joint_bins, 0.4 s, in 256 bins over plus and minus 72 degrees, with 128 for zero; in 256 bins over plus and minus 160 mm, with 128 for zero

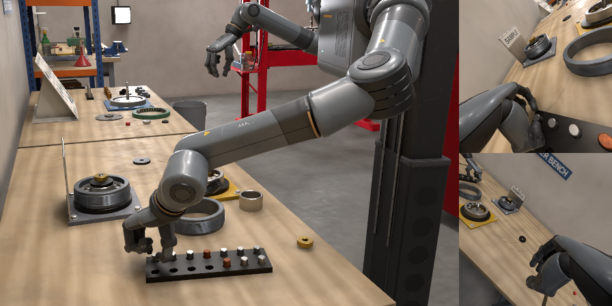R joints -35 48 45 134 79 -79 -15, 356 -467 267, 0 -1 -100, 95 33 0, 17, tips 17 30 124, 25 63 125, 6 63 125, -13 40 67. L joints 34 62 -54 79 95 -36 -37, 598 332 20, 0 -1 -100, -72 69 -1, 9, tips 18 -28 107, 26 -64 109, 6 -44 75, -13 -40 67. Torso joints 786. Camera 574 1158 492, -15 -94 -30, -99 15 0

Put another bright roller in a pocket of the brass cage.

128 128 128 128 128 128 128 44 128 128 128 128 128 128 128 128 128 128 128 128 128 128 128 128 128 128 128 2 128 126 128 128 133 128 128 128 128 128 128 128 128
